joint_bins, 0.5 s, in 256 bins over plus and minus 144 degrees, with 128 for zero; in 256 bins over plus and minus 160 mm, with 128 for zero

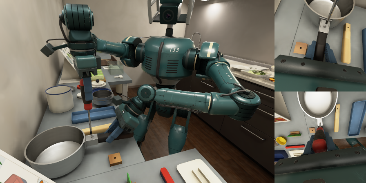R joints 103 12 -80 57 94 -107 -98, 558 -79 1084, -1 0 -100, -57 -82 0, 29. L joints 76 26 -86 103 -130 57 42, 517 -38 909, 49 -46 -74, -68 -73 1, 27. Torso joints 357. Base. Camera 859 244 1280, -82 -41 -40, -47 88 3

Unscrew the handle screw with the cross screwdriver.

129 129 126 129 129 129 182 3 128 128 128 128 128 128 128 0 127 128 128 128
